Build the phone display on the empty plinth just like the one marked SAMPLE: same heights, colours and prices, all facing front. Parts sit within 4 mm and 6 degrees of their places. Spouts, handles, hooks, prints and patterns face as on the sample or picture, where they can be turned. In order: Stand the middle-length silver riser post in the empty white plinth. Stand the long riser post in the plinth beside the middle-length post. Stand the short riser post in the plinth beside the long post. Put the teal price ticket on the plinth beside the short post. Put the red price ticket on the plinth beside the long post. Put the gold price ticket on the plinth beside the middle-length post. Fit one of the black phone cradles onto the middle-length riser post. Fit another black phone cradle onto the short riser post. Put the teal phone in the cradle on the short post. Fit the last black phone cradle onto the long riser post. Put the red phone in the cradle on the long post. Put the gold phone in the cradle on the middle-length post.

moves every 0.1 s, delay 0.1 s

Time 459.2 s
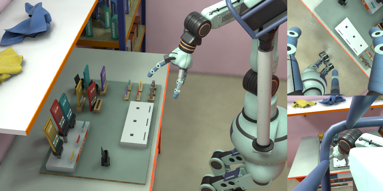C539 R522716542463591483478509597142t500418647i571541647m429541647e619660599

hold
R500497500
R500491500e500491500
R500483500e501482499
R499476500e501477499
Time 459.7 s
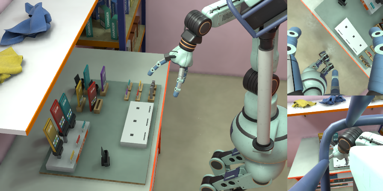C539 R523712542463591483478509597142t500418647i571541647m429541647e619657599

R499473501500500500500e500478499
R500475500e501478499
R500478500e501478499
R499480500e501477499
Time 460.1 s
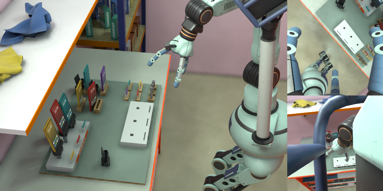C539 R522701542462591483478509597142t500418647i571541647m429541647e619647599

R499480500e501476499
R500482500e501476499
R500488500e502476498
R500497500e501486499
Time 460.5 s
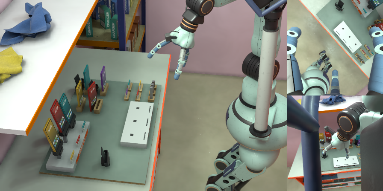C539 R522693542462591483478509597142t500418647i571541647m429541647e619637598

hold
hold
hold
R501498500
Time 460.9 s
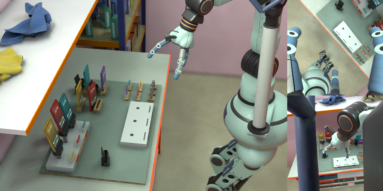C539 R523694541463591483478509597142t500418647i571541647m429541647e619636598

B501500501
B505497507
B511491520
B520484535
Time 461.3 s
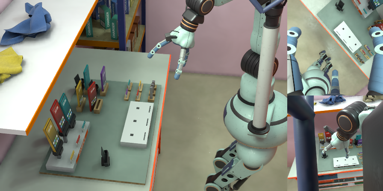C539 R523694540463591482476509597142t500418647i571541647m429541647e618636600

B528478548
B535474559
B539472567
B542470572
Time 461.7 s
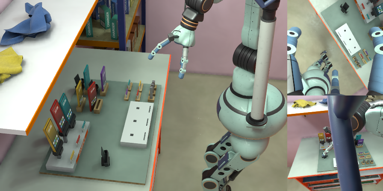C539 R524693541467591475457509590142t500418647i571541647m429541647e608636615

B543469573
B543470572
B540472568
B534475559
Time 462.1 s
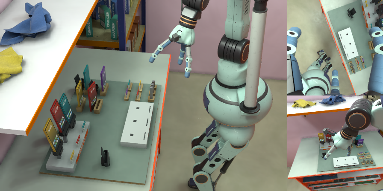C539 R525693541473591469439509579142t500418647i571541647m429541647e592636630

B528479549
B521485536
B513490523
hold
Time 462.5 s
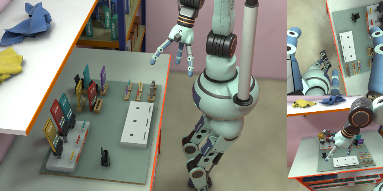C539 R525693540476591467432509573142t500418647i571541647m429541647e581636637

hold
hold
hold
hold
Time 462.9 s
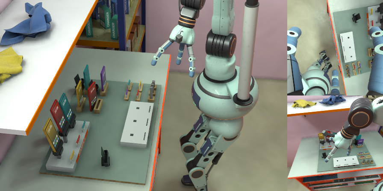C539 R526693539476591467432509573142t500418647i571541647m429541647e582636637

hold
hold
R500501500t500501500i499500500m501500500
R498506506502500497500t500512500i490494500m510494500
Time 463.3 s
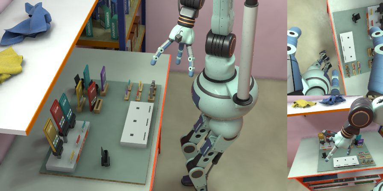C539 R526694540477591467432509573142t500419647i570540647m430540647e581636637

R495512513504500494500
R493522522505500494500t500510499i491495499m509495499
R492530531505499494500t500507499i491495499m509495499
R491533536505499495500t500506500i490494500m510495500
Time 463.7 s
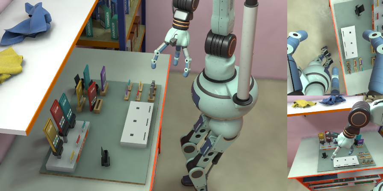C539 R523703549485595472432510573118t500433646i558533647m442533647e582636637

R491534538505499496500t500505500i490494500m510494500
R492535539505499497500t500506500i489494500m511494500
R493534538505500498500t500507500i490494500m510494500
R493534539505500499500t500508500i490494500m510494500
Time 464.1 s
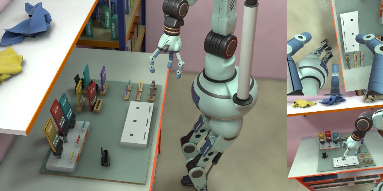C539 R520718566489597478432509573093t500440646i545526647m455526647e585636639

R493534539504499499500t500509500i490494500m510494500
R493534539504499499500t500509500i490494500m510494500
R492534539505499499500t500509500i490494500m510494500
R492534539505500499500t500511500i490494500m510494500
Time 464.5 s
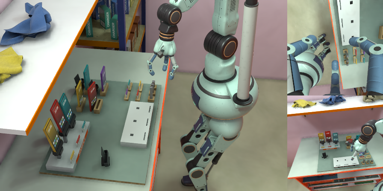C539 R516735585492598485431505572064t500453647i532518647m468518647e587636638

R493534539505500500500t500512500i489494500m511494500
R494534540505499500500t500512500i490495500m510494500
R494533539504499500500t500512500i495497500m505497500
R493534539504499499500t500512500i497498500m503498500
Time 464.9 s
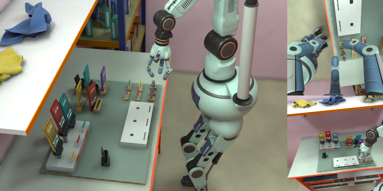C539 R513749602493599490430502572038t500469647i522513647m478513647e584636635

R493534539505499499500t500503499i495497498m505497498
R493533539505499499500t500511496i483490492m517490492
R493532539504498499500t500503500i496498499m504498499
R494532538504498498500t500512496i489494494m511493494
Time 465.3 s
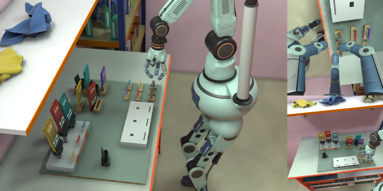C539 R511762617495600495429500570016t500478644i511507643m489507643e573637632

R495529535504498498500t500499502i509505504m491505504
R495522528504498497500
R497514519503498497500
R499507510
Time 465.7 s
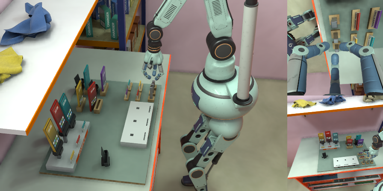C539 R509773630500600500427500568029t500477646i519511646m481511646e561640632

hold
hold
hold
R499507499
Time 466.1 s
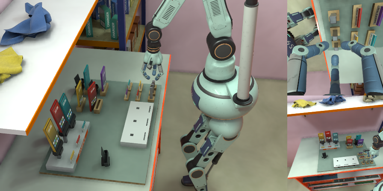C539 R509773631500600500427500568030t500477646i520511646m480511646e561640632

R499514499
R500517499
R500516499
R500516499
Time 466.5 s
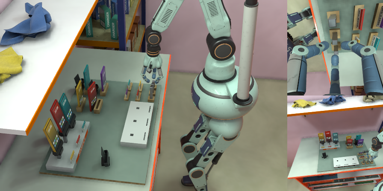C539 R509780630500600500427500568030t500477646i520511646m480511646e554642632

R500515500
R500513500
R500510500
R500505500
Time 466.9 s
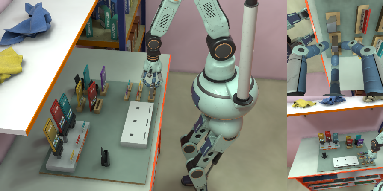C539 R509785630500600500427500568030t500477646i520511646m480511646e548645632

hold
hold
Rt500510500i492495500m507496500
hold
hold
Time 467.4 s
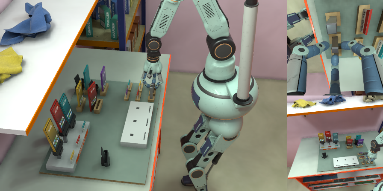C539 R509785630500600500427500568022t500482647i517509647m483510647e548645632

hold
Rt500503500i495498499
Rt500504499i494496498
Rt500505499i492495498
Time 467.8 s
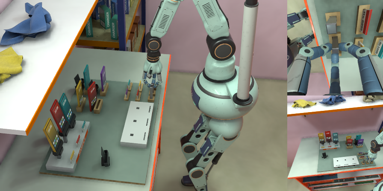C539 R509785630500600500427500568014t500486647i513508647m487507646e548645632

Rt500505498i492494497
Rt500505497i492493496
Rt500505496i492492494
hold
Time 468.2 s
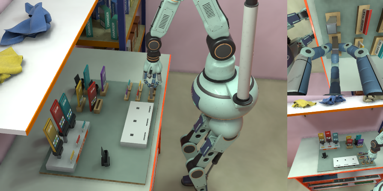C539 R509785630500600500427500568013t500486647i512508648m487507646e548645632

hold
R500492500
R499483500
R497481499
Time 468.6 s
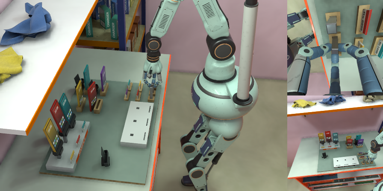C539 R509782630500600500427500568013t500485646i511507647m487507646e551643632

R493483497500499500500
R484483491502498500500
R476481484503498500500
R472482473503497500500
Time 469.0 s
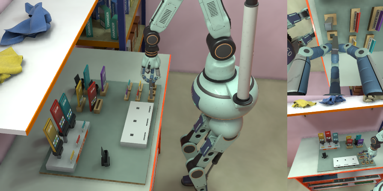C539 R502774626499600502425498566013t500485646i510508646m487507646e555642631

R472484464502497500500
R476488456501498501500
R481492452500499501500
R485496450500499500500
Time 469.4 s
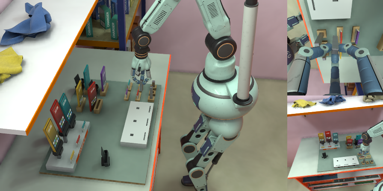C539 R493769611499600505423496564013t500485646i510508646m487507646e551644624

R487498450
R489500449499499501500
R491501450498498501500
R492503449
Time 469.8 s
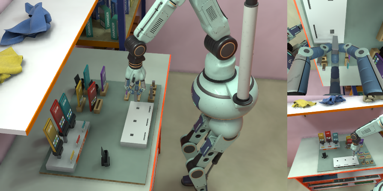C539 R487768587498600505422496562013t500485646i510508646m487507646e545648615

R493505448
R494507448499499500500
R495509450
R497511455498499499500
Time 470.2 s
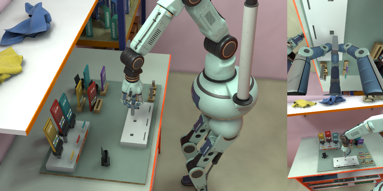C539 R485771564499600504421496562012t500485646i510508646m487507646e540655604

R499512462
R500511472499499500500
R501509480500499500500
R501505490
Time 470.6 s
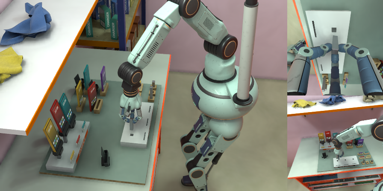C539 R484775552500600503421498561012t500485646i510508646m487507646e536661596

hold
R500500501499500500500
hold
R500500500
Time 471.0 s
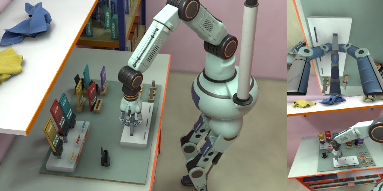C539 R485776550500600503420498561012t500485646i510508646m487507646e536662595

R500500500500499500500
R500501500500498500500
R500501500499497500500
R500502500499496500500
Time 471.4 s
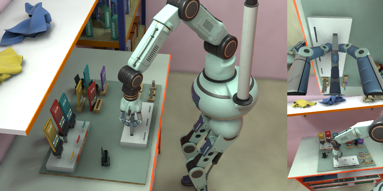C539 R485776550500600502419498558012t500485646i510508646m487507646e536662596

R499502500499496500500
R499503500499496500500
R500502500499496500500
R500502500
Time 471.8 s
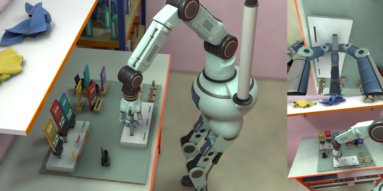C539 R484777550499600501416499554012t500485646i510508646m487507646e536662596

R500502500
R500504500
R500504500
R500504500
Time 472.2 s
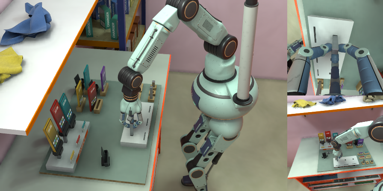C539 R484778550500600501415499553012t500485646i510508646m487507646e535663595

R500504500
hold
hold
Rt500501501i504498501
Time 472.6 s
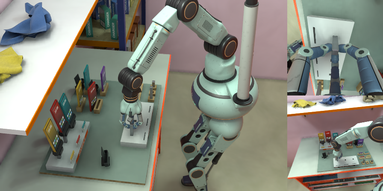C539 R484779550499600501415499553013t500485646i510508646m487507646e535663595

Rt500502502i506497502
Ri504498501
R500500500t500501499i499499499
R500498500t500499498i497501499m499501500
Rt500497498i499501499m497502500
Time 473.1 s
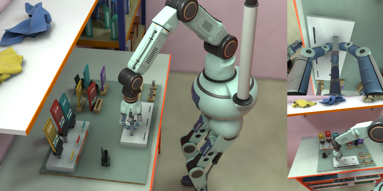C539 R485779550500600501415499553015t500485648i514509647m487507646e535663595

Rt500495499i502502499m495503500
Rt500494499i506503499m495503500
R500499499t500496500i505502500
R500497500i504501500
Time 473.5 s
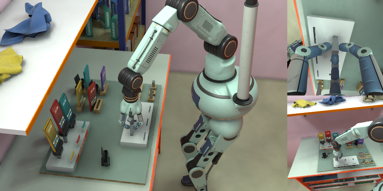C539 R484779550499600501415499553025t500479646i516511646m482510646e535663595

R500495500
R500490500
R500485500
R500484500
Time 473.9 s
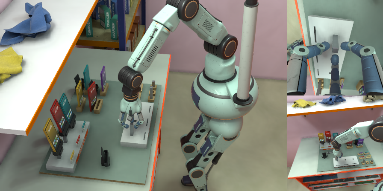C539 R484775550499600501415499553028t500478646i519512646m481511646e537661596

R500485500
R500491500
hold
hold
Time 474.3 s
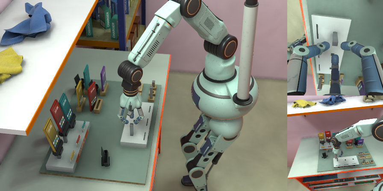C539 R484771550499600501415499553028t500478646i519512646m481511646e538659597

hold
Rt500504500i497497500m504498500
R500501499499500500500
R500501498t500504500i497498500m504498500
Rt500504500i496498500m504498500
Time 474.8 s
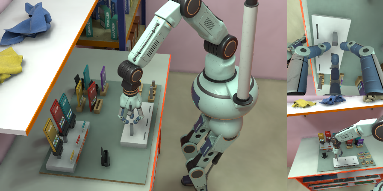C539 R484771549499600500415500553020t500482646i516509646m484509647e538659597

R500500498t500504500i496498500m504498500
Rt500504500i496498500m504497500
R500501498t500504500i496498500m504497500
Rt500504500i496498500m504497500
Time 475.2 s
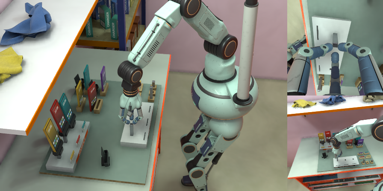C539 R484771549499600500415500553012t500487646i512507646m488507647e538660597

R500502499499500500500t500504500i496498500m505498500
R500503500t500504500i496497500m505498500
R500504500t500504500i496497500m505497500
R500505500t500504500i496497500
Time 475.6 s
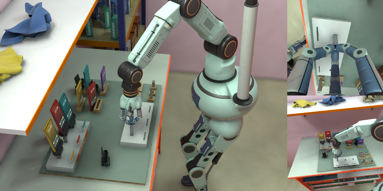C539 R484772549499600499415500553001t500491646i508505647m493504647e538660597

R500507500t500503499i496498498m505497497
R500508501t500504498i494497497m506496496
R501512501t500506496i491495494m509495494
R501515501t500506497i491495495
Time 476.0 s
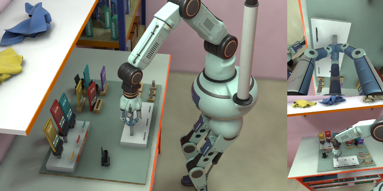C539 R484773548499600499415500553001t500492647i508504647m493504648e537661596

R501518501
R501521501
R501523501
R501524501
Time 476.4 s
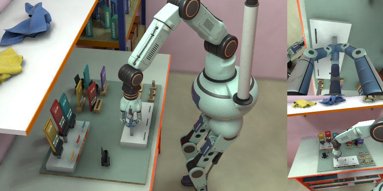C539 R484776548499600498415500553001t500492646i509504647m494504647e536662596

hold
R501515502
R500508502
R500501501t500507497i489493494m511493494
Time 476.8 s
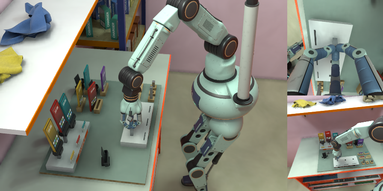C539 R484778548499600498415500553002t500492646i509505648m493505647e536662595

R500493501t500508496i487493493m512492493
R500486501t500509495i486492492m513492492
R501488501t500507496i489494493m511493493
Rt500508496i488494493m512492493
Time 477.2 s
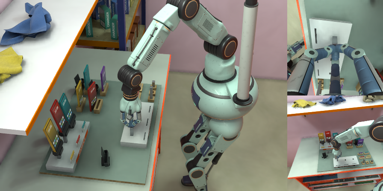C539 R484774549499600499415500553000t500493646i507503647m495504647e537661597

Rt500509496i487493492m513492492
Rt500510495i486493491m514491491
R500500501
R502500507500501500500t500504497i492496494m507495494
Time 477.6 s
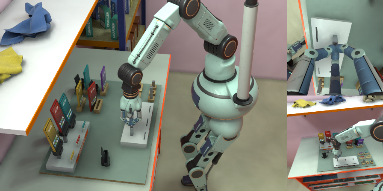C539 R484774549499600499415500553000t500493646i507503647m495504647e537660597

R505499516499503499500t500492499i504503498m495503498
R509497529499503499500t500484500i513508500m486508500
R513496540500503499500t500485501i513508501m486508501
R515495547501502500500
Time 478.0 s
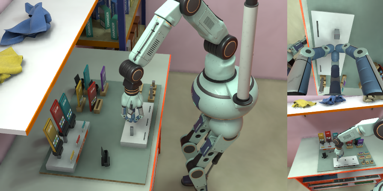C539 R488773560500600498417501556022t500480646i516509646m485509646e540655604

R516495549
R516495550501501500500
R515496550502502500500
R516497550502501501500
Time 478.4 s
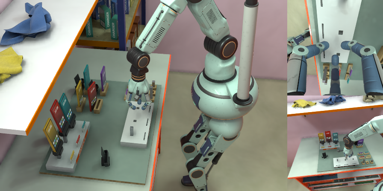C539 R495771582499600499419500558031t500477646i520511647m480512647e548647615

R516498550502501501500
R517498551
R516500549501501500500
R516503546501502499500
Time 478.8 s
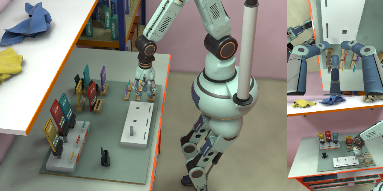C539 R502770604498600500419498559031t500477646i520511647m480512647e556642625

R515505541500502499500
R511506531500502499500
R508506521500502499500
R504504510
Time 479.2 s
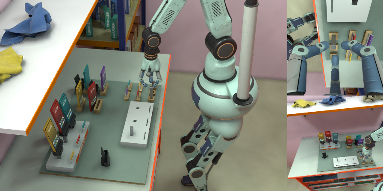C539 R507772617499600499421500561031t500477646i520511647m480512647e559641629

hold
hold
hold
R500507500
